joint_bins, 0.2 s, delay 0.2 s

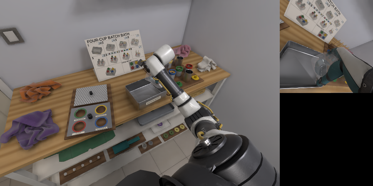R joints 22 42 102 21 -88 25, 500 -495 166, -2 -12 -99, 91 -41 3, 90, tips 16 -10 124, 21 97 125, 4 95 126, -12 90 122, -28 91 108. Torso joints 394. Base. Head -37 45. Camera 63 -55 638, 56 -43 -71, -60 -80 1

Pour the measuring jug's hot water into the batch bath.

134 113 124 100 121 111 199 128 128 128 128 128 128 128 128 128 128 128 128 128 128 128 128 128 128 128 128 128
